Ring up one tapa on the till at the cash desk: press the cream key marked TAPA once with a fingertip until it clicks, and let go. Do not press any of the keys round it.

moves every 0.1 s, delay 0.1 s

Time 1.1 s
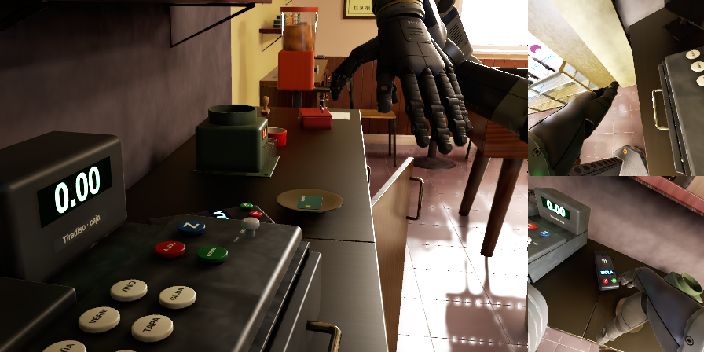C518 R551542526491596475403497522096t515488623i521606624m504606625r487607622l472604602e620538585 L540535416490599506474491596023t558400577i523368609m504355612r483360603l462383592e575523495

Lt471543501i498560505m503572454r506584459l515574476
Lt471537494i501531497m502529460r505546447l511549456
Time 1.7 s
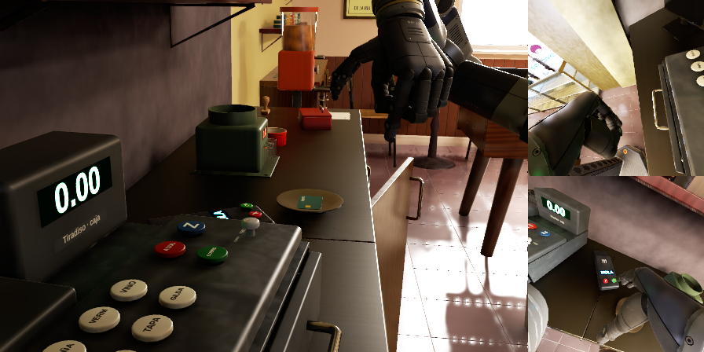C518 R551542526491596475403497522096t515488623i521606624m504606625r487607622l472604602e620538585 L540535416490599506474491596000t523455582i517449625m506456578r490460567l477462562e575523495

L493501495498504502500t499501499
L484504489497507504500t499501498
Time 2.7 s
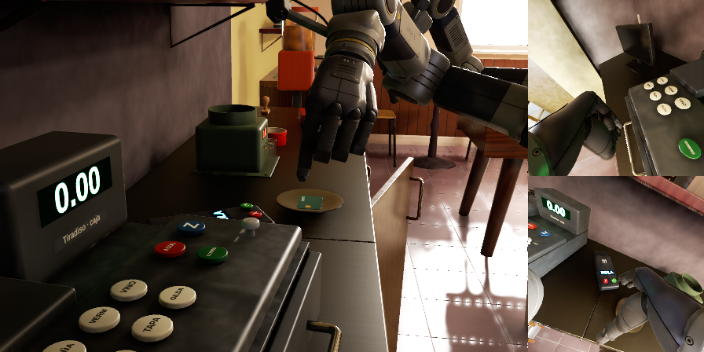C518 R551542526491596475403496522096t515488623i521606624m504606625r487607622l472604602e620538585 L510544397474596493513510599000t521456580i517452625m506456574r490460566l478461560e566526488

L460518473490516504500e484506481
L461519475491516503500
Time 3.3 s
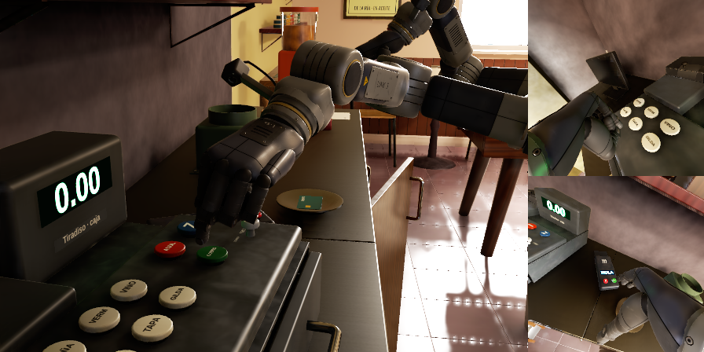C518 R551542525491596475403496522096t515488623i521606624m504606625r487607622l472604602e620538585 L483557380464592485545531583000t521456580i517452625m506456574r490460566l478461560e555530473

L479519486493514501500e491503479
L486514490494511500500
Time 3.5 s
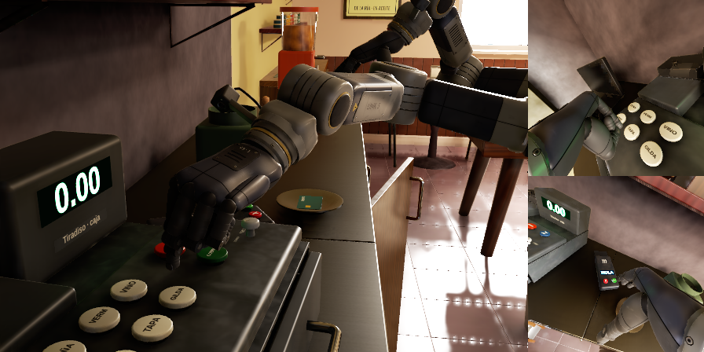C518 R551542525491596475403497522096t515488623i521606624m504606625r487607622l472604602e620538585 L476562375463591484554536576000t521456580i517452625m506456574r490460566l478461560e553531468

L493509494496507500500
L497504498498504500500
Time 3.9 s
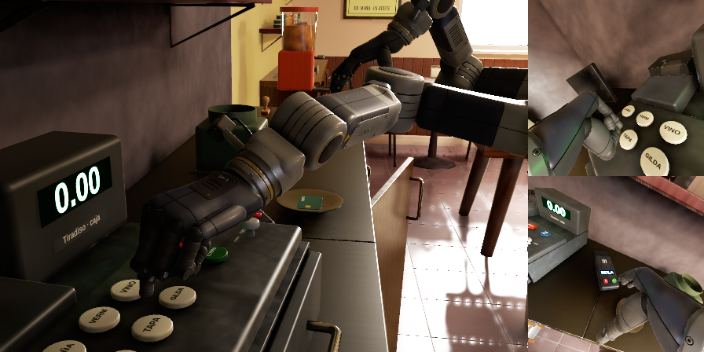C518 R551542525491596475403497522096t515488623i521606624m504606625r487607622l472604602e620538585 L472566372461590482563540567000t521456580i517452625m506456574r490460566l478461560e551533462

L502499501
hold
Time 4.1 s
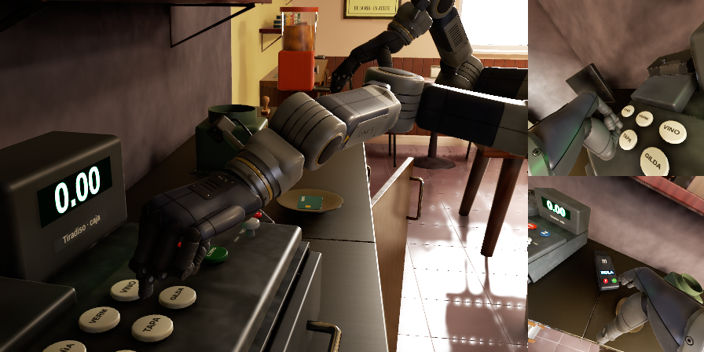C518 R551542526491596475403497522096t515488623i521606624m504606625r487607622l472604602e620538585 L471566372461590482563540566000t521456580i517452625m506456574r490460566l478461560e550533462

hold
hold
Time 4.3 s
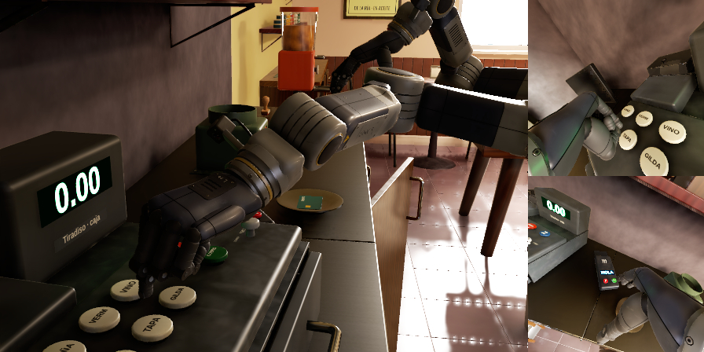C518 R551542526491596475403497522096t515488623i521606624m504606625r487607622l472604602e620538585 L471567372461590482563540566000t521456580i517452625m506456574r490460566l478461560e550533462

L503498501
L504498501
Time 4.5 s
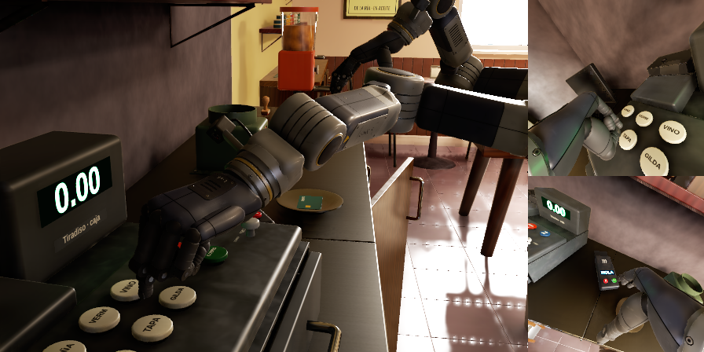C518 R551542525491596475403497522096t515488623i521606624m504606625r487607622l472604602e620538585 L471567372461590482563540566000t521456580i517452625m506456574r490460566l478461560e550533462

hold
hold
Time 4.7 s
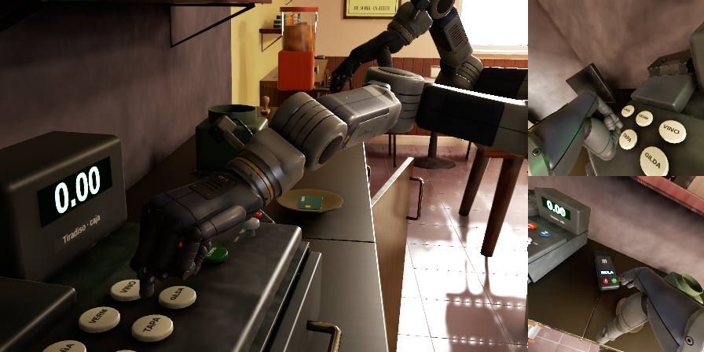C518 R551542525491596475403497522096t515488623i521606624m504606625r487607622l472604602e620538585 L472566372461590482563540566000t521456580i517452625m506456574r490460566l478461560e551533463

hold
L502507499
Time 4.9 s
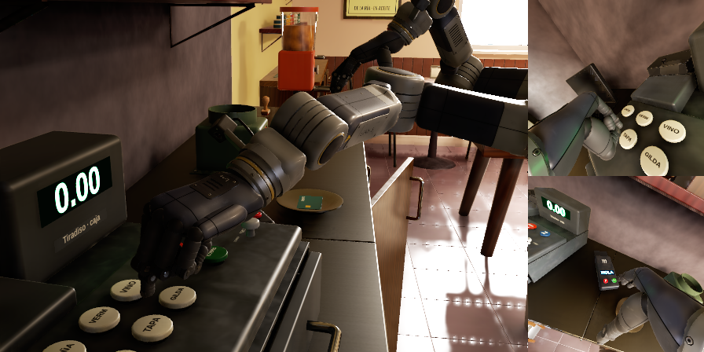C518 R551542525491596475403497522096t515488623i521606624m504606625r487607622l472604602e620538585 L472566372461590482563540566000t521456580i517452625m506456574r490460566l478461560e551533463

L502514498
L503517497
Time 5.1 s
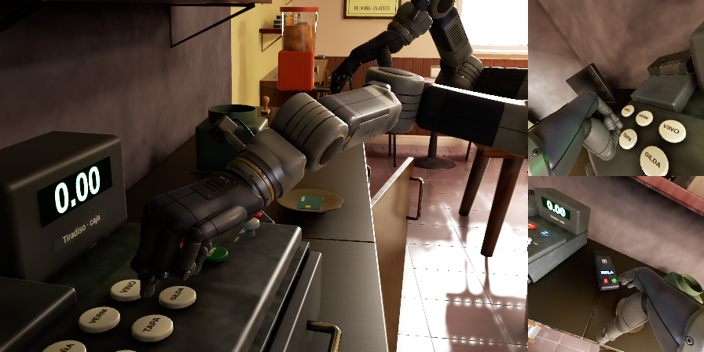C518 R551542525491596475403497522096t515488623i521606624m504606625r487607622l472604602e620538585 L472568372461590483563540566000t521456580i517452625m506456574r490460566l478461560e550533463

L503516498e499506499
L503515499
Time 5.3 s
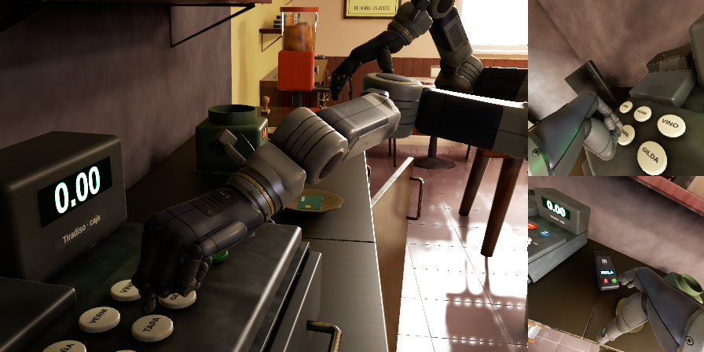C518 R551542525491596475403497522096t515488623i521606624m504606625r487607622l472604602e620538585 L472571371461590482563540566000t521456580i517452625m506456574r490460566l478461560e550536462

L502511500
L502508500i500501500
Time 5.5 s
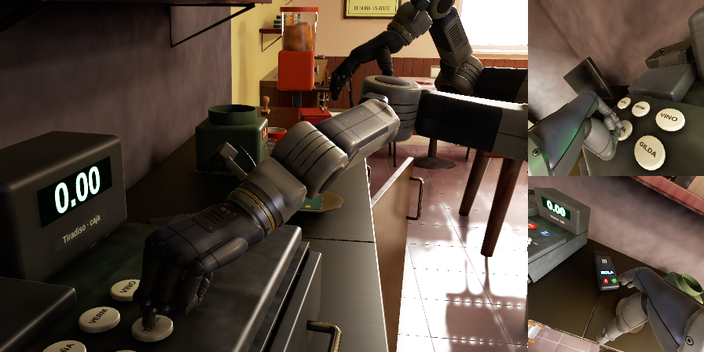C518 R551542525491596475403497522096t515488623i521606624m504606625r487607622l472604602e620538585 L472575371461590482563540566000t521456580i517452625m506456574r490460566l478461560e550537462

L502507501
L501508500
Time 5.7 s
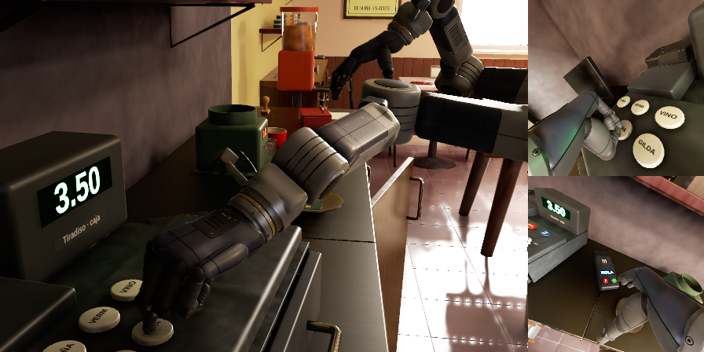C518 R551541526491596475403496522096t515488623i521606624m504606625r487607622l472604602e620538585 L472576371460590482563541566000t521456580i517452625m506456574r490460566l478461560e550538462

L501507500i500501500
hold
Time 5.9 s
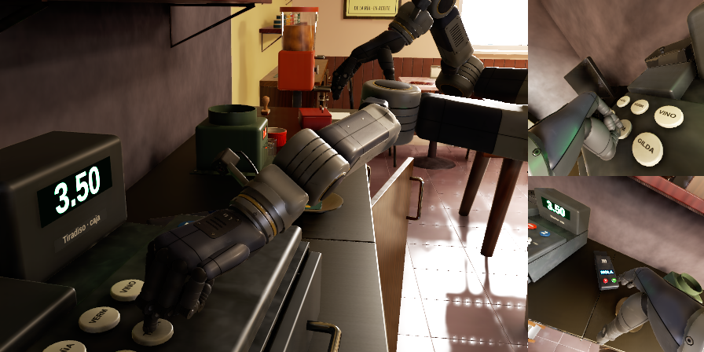C518 R552541526491596475403496522096t515488623i521606624m504606625r487607622l472604602e620538585 L472576371460590482563541566000t521456580i517451625m506456574r490460566l478461560e550538462

hold
L501501499i500502499
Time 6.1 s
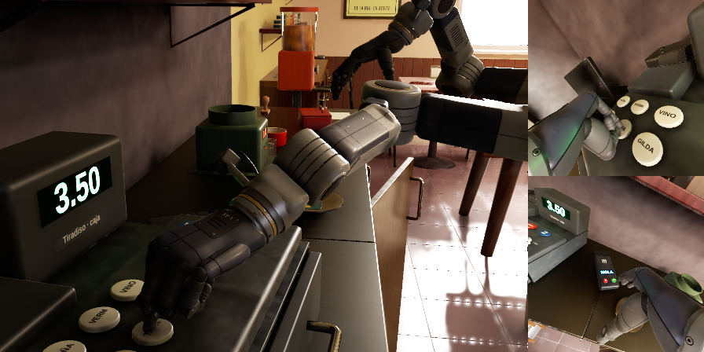C518 R552542526491596475403496522096t515488623i521606624m504606625r487607622l472604602e620538584 L472576371460590482563541566000t521456580i517451625m506456574r490460566l478461560e550538462

L501492500
L504477502
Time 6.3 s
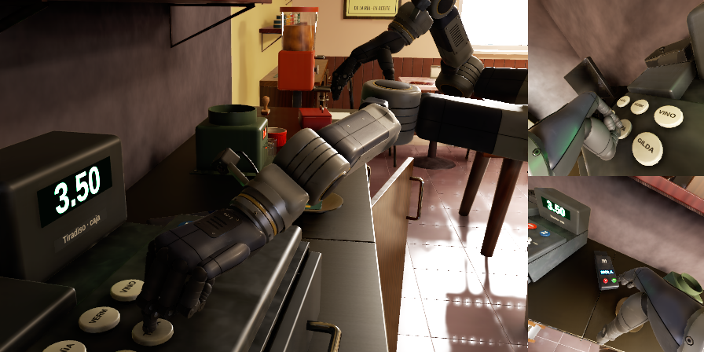C518 R551542526491596475403497522096t515488623i521606624m504606625r487607622l472604602e620538584 L472576371461590482563541566000t521456580i517450625m506456574r490460566l478461560e550538462

L509464506i500502499e505478506
L516460511i500502500e508475511
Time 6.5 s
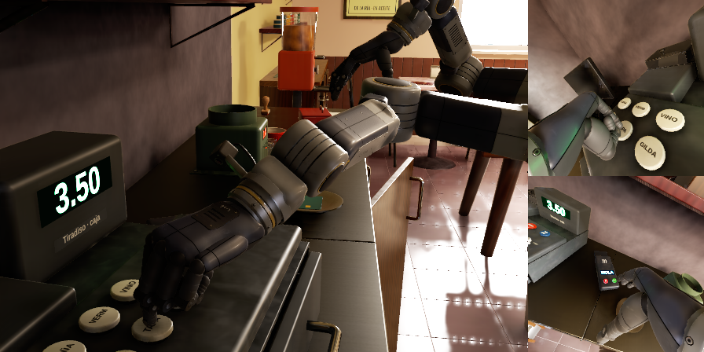C518 R551542525491596475403497522096t515488623i521606624m504606625r487607622l472604602e620538584 L472574371461590482563540566000t521456580i517452624m506456574r490460566l478461560e550536463

L522462517
L525471519
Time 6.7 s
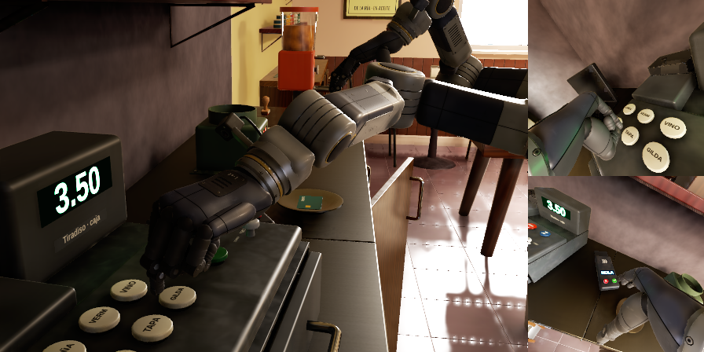C518 R551542525491596475403497522096t515488623i521606624m504606625r487607622l472604602e620538585 L475564373461590483563540566000t521456580i517454624m506456574r490460566l478461560e552530465

L524482518i500498501
L518491514
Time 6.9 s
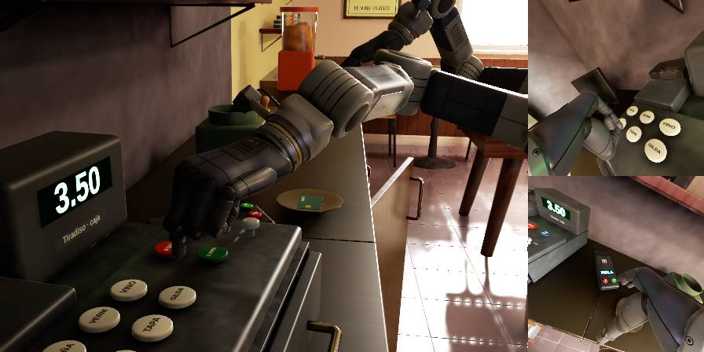C518 R552541526491596475403496522096t515488623i521606624m504606625r487607622l472604602e620538585 L481557378461590482563540566000t521456580i518454624m506456574r490460566l478461560e555526470

L512495509e508493511
L507498504e504495505
